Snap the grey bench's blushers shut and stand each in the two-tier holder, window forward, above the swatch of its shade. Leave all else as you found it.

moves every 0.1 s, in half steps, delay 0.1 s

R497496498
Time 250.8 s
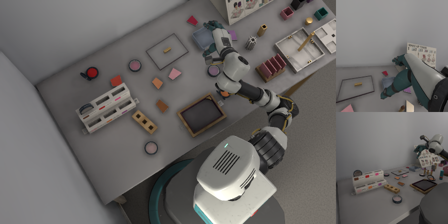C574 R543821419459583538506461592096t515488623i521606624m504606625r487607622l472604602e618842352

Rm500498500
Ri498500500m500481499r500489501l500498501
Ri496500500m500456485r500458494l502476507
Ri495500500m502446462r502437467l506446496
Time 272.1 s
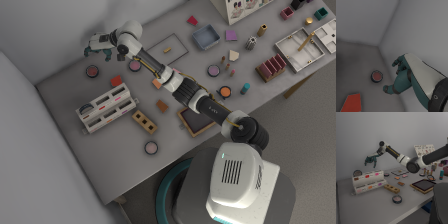C574 R433843412475596486404477517046t515505624i515588625m506544574r490540566l478539559e525832368

R497480498472526501500
R496478499472524501500
R497478500470524502500
R497476500469524501500
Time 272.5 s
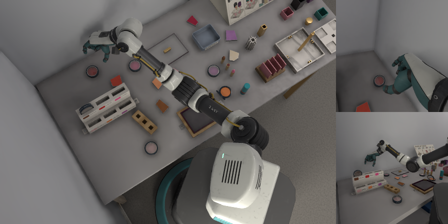C574 R432839412471591471409483538046t515505624i515588625m506544574r490540566l478539559e524831368

R498478499470524500500
R496478499472524501500
R496478499472524501500
R498478499473522502500
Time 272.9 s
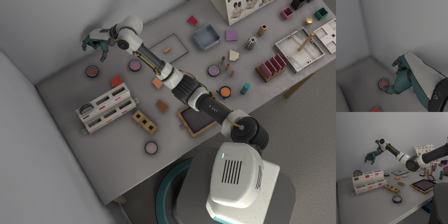C574 R431835412464583458417492556046t515505624i515588625m506544574r490540566l478539559e524830369

R498482499479518501500
R500488497487512500500
R500492497493506499500
hold
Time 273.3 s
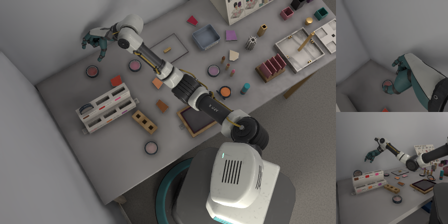C574 R430833412458577452424500565046t515505624i515588625m506544574r490540566l478539559e524829370

hold
hold
R498524493
R495552491
R491572485
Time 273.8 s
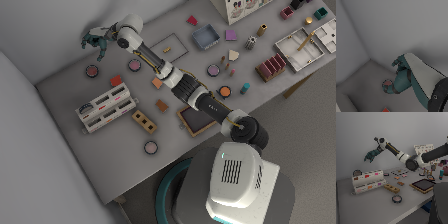C574 R430833412458577451424500566046t515505624i515588625m506544574r490540566l478539559e524829370

R491572485
R491578485
R491576485
R491574485
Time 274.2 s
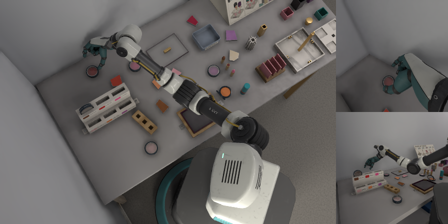C574 R428847410458577451424501565046t515505624i515588625m506544574r490540566l478539559e525835366

R493566487
R495552491
R496536492
R498522493
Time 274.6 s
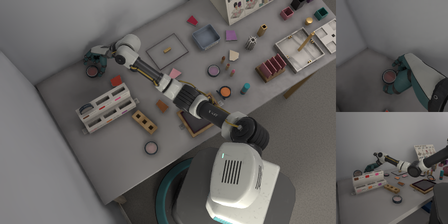C574 R426863408458577451424501565046t515505624i515588625m506544574r490540566l478539559e525838363

R499512494
hold
R502500497
hold
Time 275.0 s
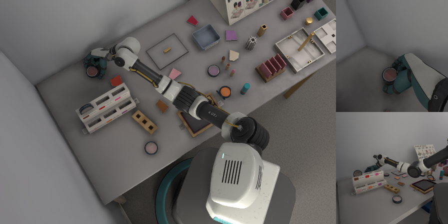C574 R426867407458577451424500565046t515505624i515588626m506544574r490540566l478539559e525839362

Rt500505500i500495500
Rt500506500i500494500
Rt500523498i501478498m500500497r500501498l501500498
Rt502537492i503463492r500500497
Rt502540488i504461488m500500497r500500497l501501497
